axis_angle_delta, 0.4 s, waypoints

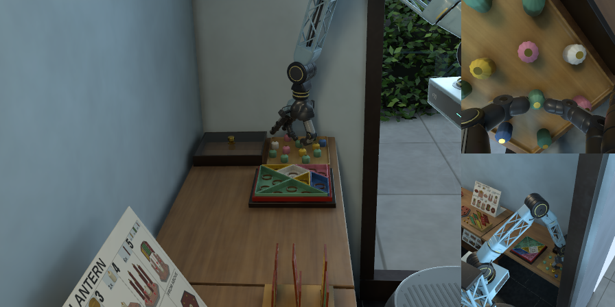R 560 -360 826, 5 -8 -100, 57 -82 9, 19, tips 0 -24 157, 30 118 163, 0 18 160, -30 119 162. Base. Camera 762 1536 1551, 3 -93 -37, -100 0 -6

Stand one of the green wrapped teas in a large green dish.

position: 0.3 0.7 2.9; rotation: 0.96 0.27 0.01 0.6; gripper: 0.4; thumb: 0.0 0.3 -0.1; index: 0.0 -0.4 0.3; middle: 0.0 -0.5 -0.2; ring: 0.0 -0.7 0.5
base: 0.0 0.0 0.0
